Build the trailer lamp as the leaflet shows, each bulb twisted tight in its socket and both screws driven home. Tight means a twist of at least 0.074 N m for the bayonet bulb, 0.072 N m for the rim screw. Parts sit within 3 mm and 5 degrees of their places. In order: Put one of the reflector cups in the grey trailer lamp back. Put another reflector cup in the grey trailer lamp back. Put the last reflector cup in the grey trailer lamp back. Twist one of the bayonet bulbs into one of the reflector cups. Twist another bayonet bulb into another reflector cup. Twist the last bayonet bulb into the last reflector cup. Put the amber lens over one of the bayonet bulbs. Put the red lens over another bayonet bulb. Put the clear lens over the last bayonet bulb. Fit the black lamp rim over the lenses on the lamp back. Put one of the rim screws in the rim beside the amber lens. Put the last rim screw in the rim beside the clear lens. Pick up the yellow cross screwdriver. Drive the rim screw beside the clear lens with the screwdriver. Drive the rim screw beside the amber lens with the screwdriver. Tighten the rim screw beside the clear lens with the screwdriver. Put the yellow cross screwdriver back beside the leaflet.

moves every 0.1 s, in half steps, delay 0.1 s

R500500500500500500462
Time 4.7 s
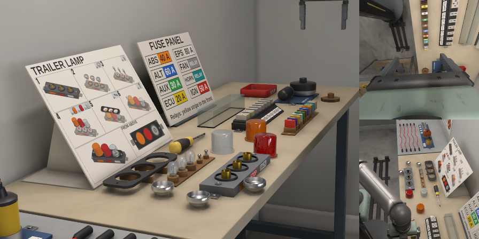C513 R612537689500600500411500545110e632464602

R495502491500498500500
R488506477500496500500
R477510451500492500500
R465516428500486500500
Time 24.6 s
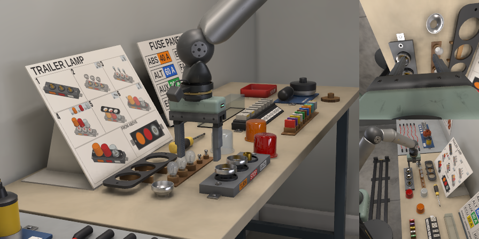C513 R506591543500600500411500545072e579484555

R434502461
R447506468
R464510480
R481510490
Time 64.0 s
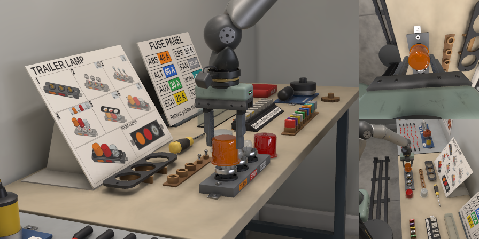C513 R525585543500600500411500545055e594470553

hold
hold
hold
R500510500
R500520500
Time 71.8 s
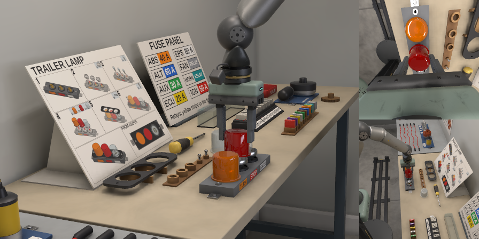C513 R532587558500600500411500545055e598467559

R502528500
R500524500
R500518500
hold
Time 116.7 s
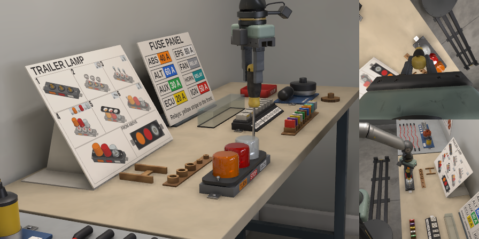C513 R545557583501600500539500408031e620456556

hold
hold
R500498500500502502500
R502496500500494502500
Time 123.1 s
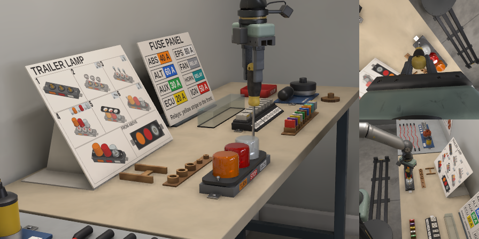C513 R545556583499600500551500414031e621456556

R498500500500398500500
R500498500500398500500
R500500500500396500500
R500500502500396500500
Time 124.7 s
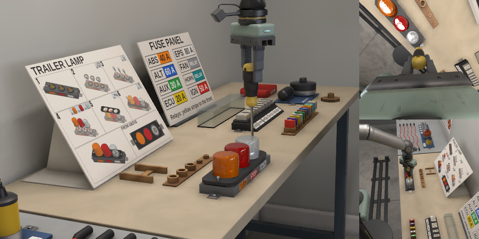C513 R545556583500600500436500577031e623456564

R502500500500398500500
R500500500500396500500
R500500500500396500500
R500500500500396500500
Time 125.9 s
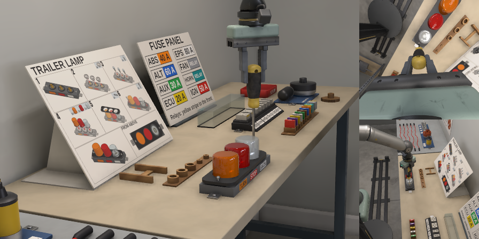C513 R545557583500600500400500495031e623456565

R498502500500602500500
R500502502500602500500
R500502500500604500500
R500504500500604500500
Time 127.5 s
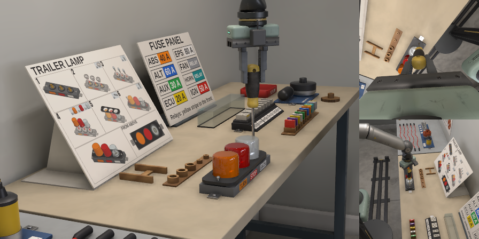C513 R545557583500600500600500509031e621456559

R500504500500602500500
R500504500500604502500
R500502500500604502500
R500502500500604500500
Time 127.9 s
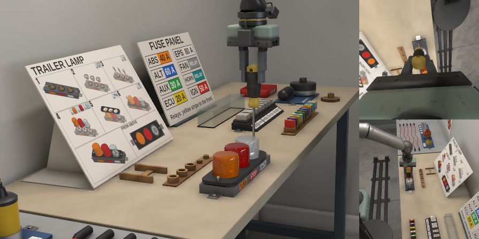C513 R545557583500600500569500428031e620456557

R500502500500596500500
R500498500500558502500
R500494500500512500500
R500494500500458500500
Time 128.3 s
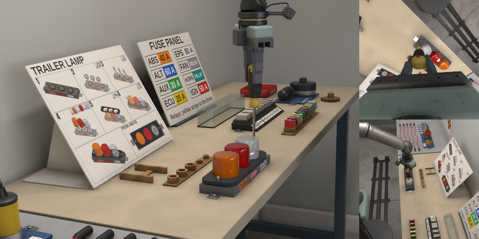C513 R545557583500600500532500405031e620456555

R500498500500416500500
R500500502500400500500
R498500502500398500500
R500498500500398500500
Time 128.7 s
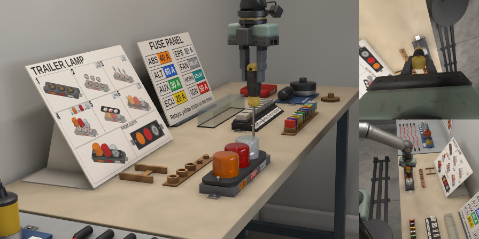C513 R545557584500600500586500449031e621456557

R500498500500396500500
R500500500500396500500
R498500500500398500500e502500514
R500500500500396500500
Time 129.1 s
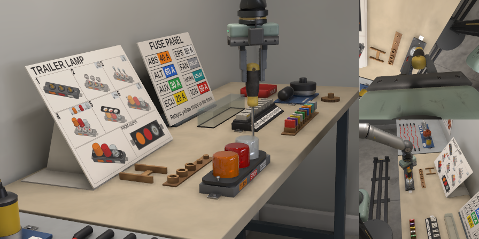C513 R545557584500600500599500516031e621456559

R500498500500396500500
R500500500500396500500
R500500500500398500500
R500500500500398500500
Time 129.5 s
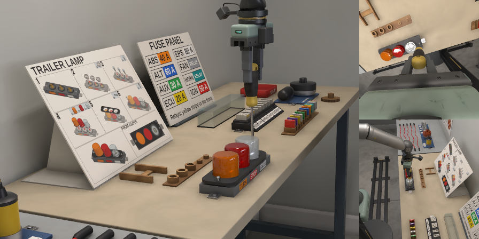C513 R545557584500600500549501587031e622456561

R500500498502396500500
R500500500502396500500
R500500500500396500500
R500500500500398500500
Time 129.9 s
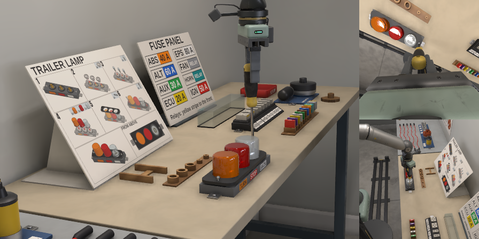C513 R545557584500600500481500598031e622456562

R500500498500398500500
R500498498500396500500
R500498500502396500500
R500500500502396500500
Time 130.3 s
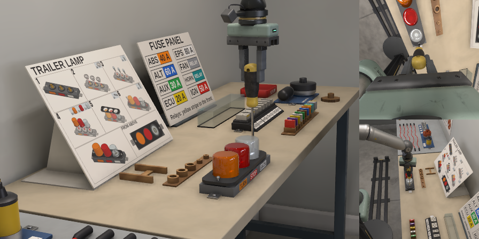C513 R545557583500600500416500555031e622456564

R500500500500396500500
R500500500500398500500e502500514
R502500500500404500500
R502504500500440500500
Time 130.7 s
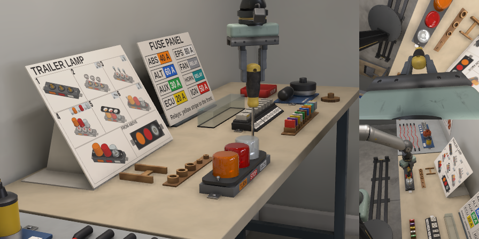C513 R545557583500600500402500479031e623456566

R500506498
R498504500
hold
hold
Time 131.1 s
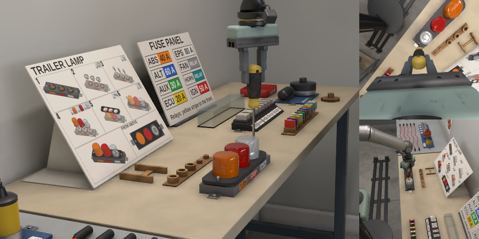C513 R545557583500600500407500462031e623456566

R500502500
R500502500500506502500
R500502500500544502500
R498502500500584500500
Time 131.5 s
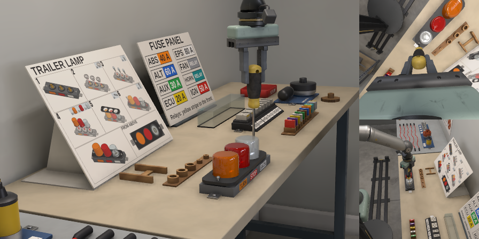C513 R545557583500600500403500476031e623456566

R498502500500600500500
R500504502500604500500
R500504502500604502500
R500504500500604500500
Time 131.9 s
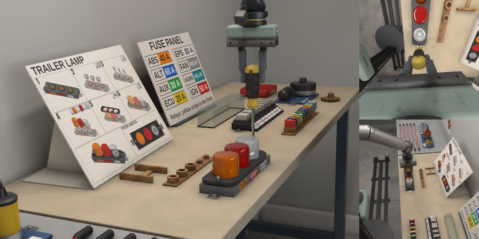C513 R545557583500600500414500551031e622456564

R500504500500606500500
R500504500500606500500
R500504500500604500500
R500504500500604500500
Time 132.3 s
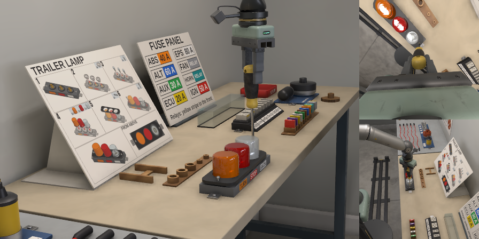C513 R545558583500600500467500594031e622456563

R502504500500604500500
R502504500500604500500
R500504500500604500500
R500504500500606500500
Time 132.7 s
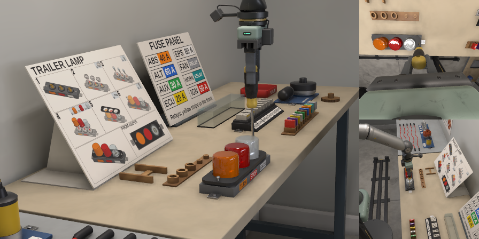C513 R545558583500600500553500585031e621456560

R500504500500606500500e498500500
R500504500500604502500
R500504500498604502500
R500504500500604500500
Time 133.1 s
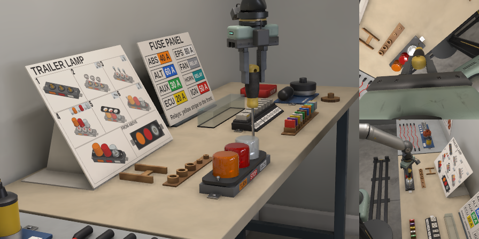C513 R545558583500600500595500531031e621456560

R500504500500604500500
R500504500500606502500
R500504500500606502500
R500504500500604500500
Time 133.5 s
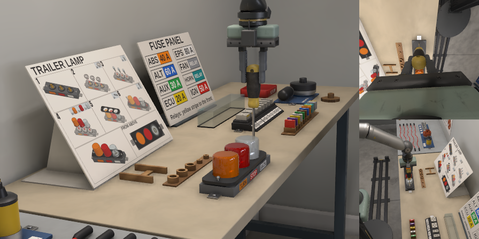C513 R545558583500600500583500445031e620456557

R500502500500604502500
R500502500500598502500
R500498500500560500500
R500494500500512500500
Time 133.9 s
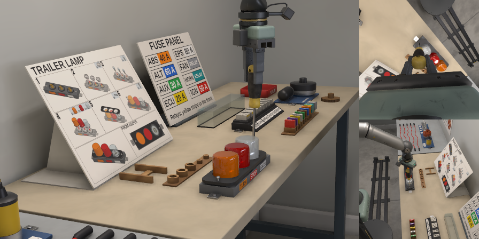C513 R545558583500600500535500406031e620456555

R500494500500458500500
R500498500500416500500
R498500502500400500500
R500500502500398500500
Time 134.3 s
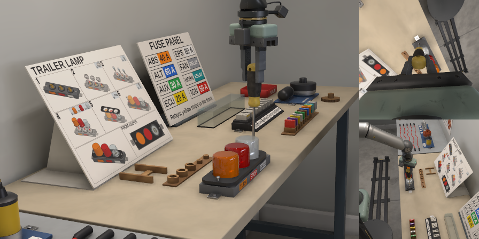C513 R545557583500600500569500428031e621456556

R500500500500398500500
R500500500500396500500
R500498500500396500500
R500498500500396500500
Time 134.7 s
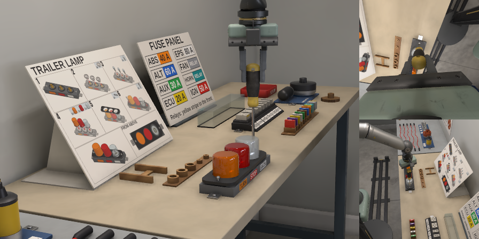C513 R545557584500600500600500509031e621456558

R500500500500398500500
R498500500500398500500
R498500500500396500500e502500514
R500500500502396500500
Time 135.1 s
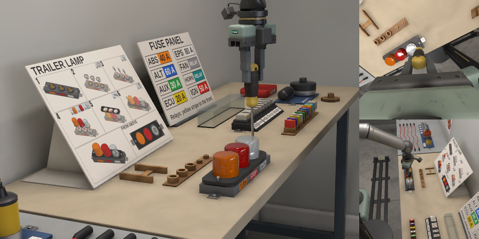C513 R545557583500600500571501570031e621456560

R500498502502398500500
R500500498500398500500
R500500500500396500500
R500500500500396500500
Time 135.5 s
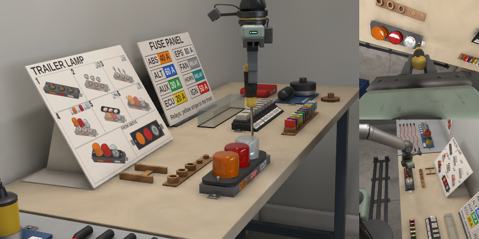C513 R545557583499600500489500599031e622456562

R500500498500396500500
R500500498502396500500
R500498500502396500500
R500500500500396500500
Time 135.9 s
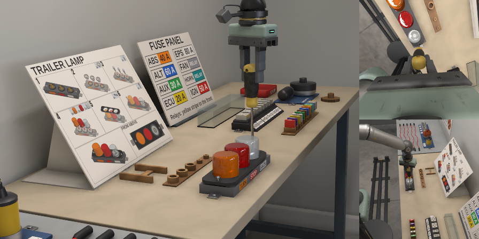C513 R545557583499600500421499561031e622456564

R500500500500398500500
R502500500500398500500
R502500500500396500500
R500500498500404500500
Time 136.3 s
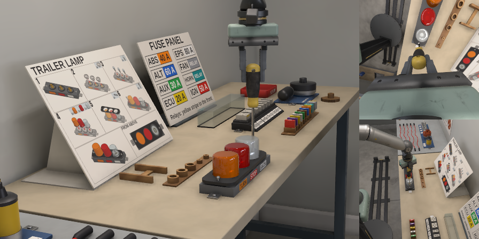C513 R545557583500600500401500486031e623456565

R500502498500442500500
R500506500500480500500
R500506500
hold
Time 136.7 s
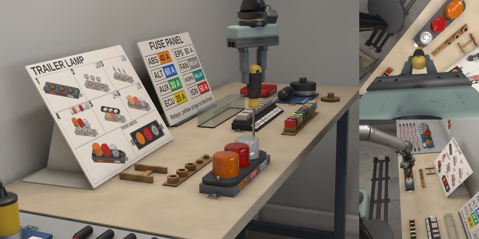C513 R545558583500600500408500460032e623456565

hold
R500502500500544500500
R500502500500590500500
R500502500500604500500e500500500
R500504502500606500500
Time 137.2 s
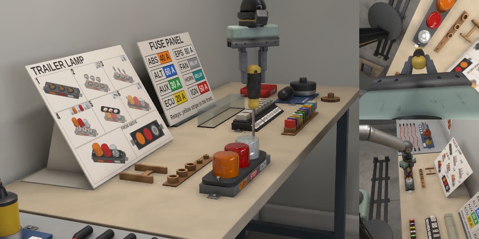C513 R545558583500600500400500502031e622456565

R500504502500606500500
R500504500500606500500
R500504500500606500500
R500504502500606500500
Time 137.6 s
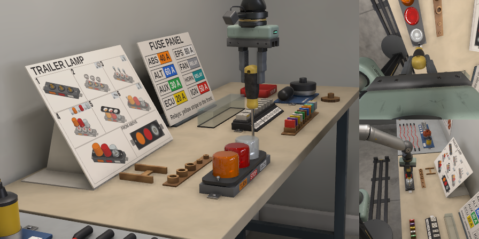C513 R545558583500600500432500574031e622456563

R500504500500606500500
R500504500500606500500
R500504500500606500500
R500504500500606500500
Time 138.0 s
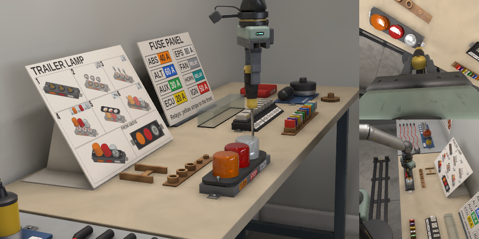C513 R545558583500600500506500600031e622456561

R500504500500606500500
R502504500498606500500
R500504500498606500500
R500504500500606500500
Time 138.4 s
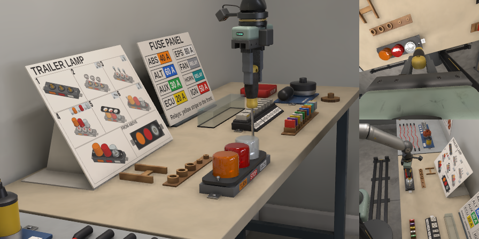C513 R545558583500600500569500572031e621456560

R500504498500604500500
R500504500500606500500e498500498
R500504500498606500500
R500504500498606502500
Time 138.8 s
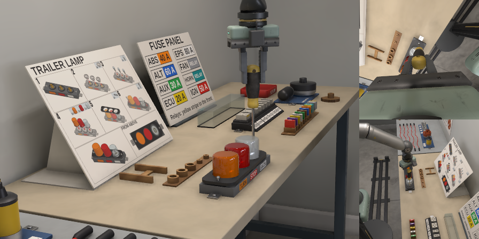C513 R545558583500600500600500490031e620456558

R500504498500606502500
R500504498500606500500
R500502500500606500500
R500502500500600502500
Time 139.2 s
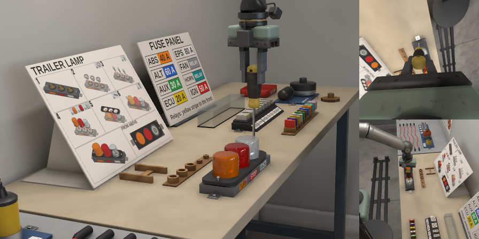C513 R545558583500600500570500428031e620456556

R500498500500562502500
R498494500500514500500
R500494500500458500500
R500498502500416500500
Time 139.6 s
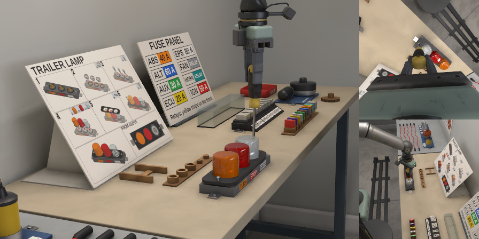C513 R545557583500600500536500407031e620456555

R500500502500400500500
R500500500500398500500
R500498500500398500500
R500498500500396500500
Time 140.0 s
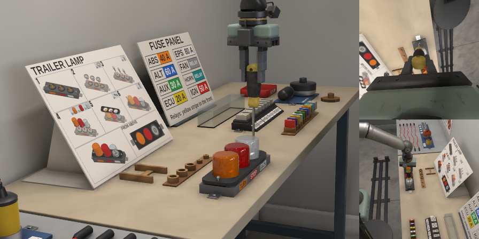C513 R545557583500600500586500449031e621456557

R500500500500396500500
R500500500500396500500
R498500502500398500500
R498500502500398500500
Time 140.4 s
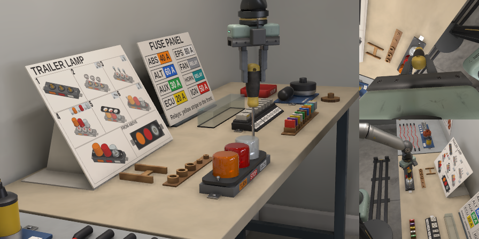C513 R545557583499600500597501526031e621456559

R500500500500396500500
R500500498502396500500
R500500500502396500500
R500498500500396498500
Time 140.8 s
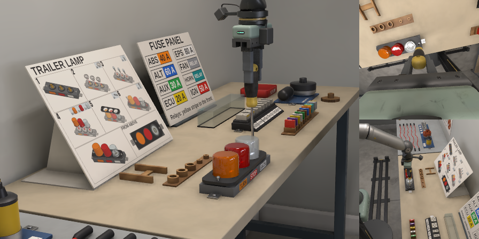C513 R545557583499600500540500592031e622456561

R498498498500398498500e502500514
R498500498500396500500
R500500500500396502500
R500500500500396500500
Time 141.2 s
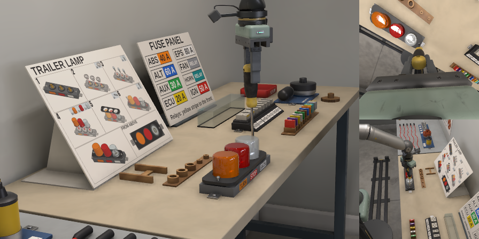C513 R545557583500600500462500592031e622456563

R502500500500398500500
R500500500500398500500
R500498500502396500500
R500500498502396500500
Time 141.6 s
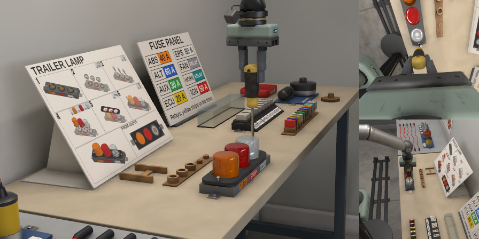C513 R545557583500600500407500537031e622456564

R502500498500398500500
R502500500500404500500
R500504500500440500500
R500506500500480500500
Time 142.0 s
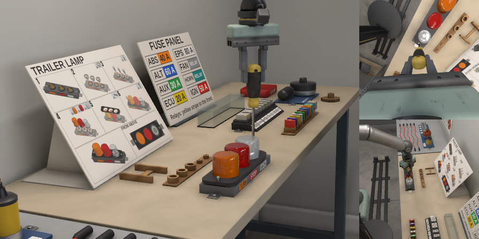C513 R545557583500600500406500466031e623456565

hold
R500502500
hold
hold
R498502500500544500500
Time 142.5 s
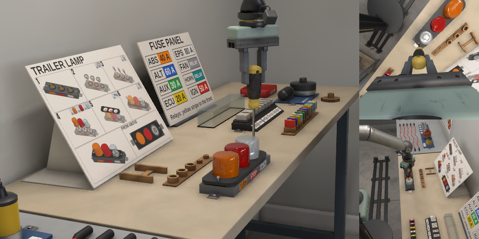C513 R545558583500600500407500463031e623456565

R498502500500588500500
R500502500500604502500
R500504502500604502500
R500504502500604500500
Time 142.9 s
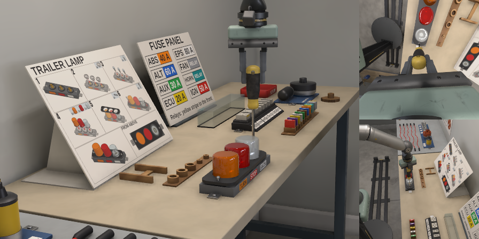C513 R545558583499600500406499534031e622456564

R498504502500606500500
R500504502500606500500
R500504500500604500500
R500504500500604500500e500500498
